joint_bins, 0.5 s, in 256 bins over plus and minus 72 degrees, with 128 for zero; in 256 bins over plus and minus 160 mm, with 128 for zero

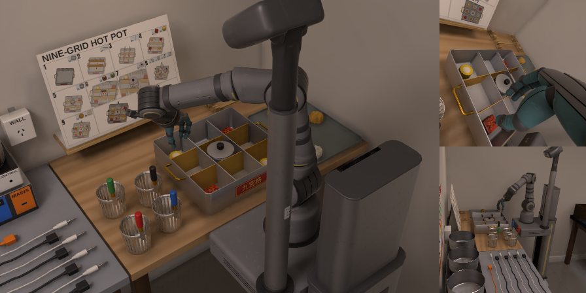R joints -8 -1 36 109 -35 86 116, 360 144 231, 1 0 -100, 42 -91 0, 34, tips 12 16 105, 20 62 106, 5 63 105. Torso joints 519. Base. Camera -646 690 1109, 65 -44 -62, -58 -81 -3

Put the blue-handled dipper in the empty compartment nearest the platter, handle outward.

109 154 132 111 149 152 198 108 128 128 128 128 128 128 128 128 128 128 128 128 128
